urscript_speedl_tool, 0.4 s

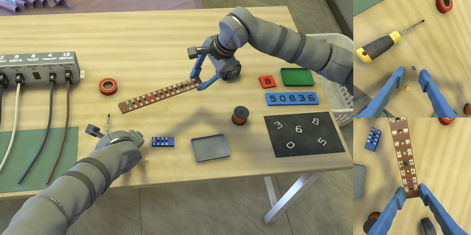R 109 813 660, -29 95 9, -49 -23 84, 29. L -87 879 459, 3 86 51, 65 -41 65, 30. Camera 942, 4 84 54, 100 -5 0

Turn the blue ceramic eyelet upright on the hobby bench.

speedl(in_tool([-0.096, -0.058, 0.101, 0.33, -0.38, 0.29]), a=5) # right
rq_move(222) # right
speedl(in_tool([0.015, 0.020, 0.027, 0.51, -0.15, -0.93]), a=5) # left
rq_move(193) # left
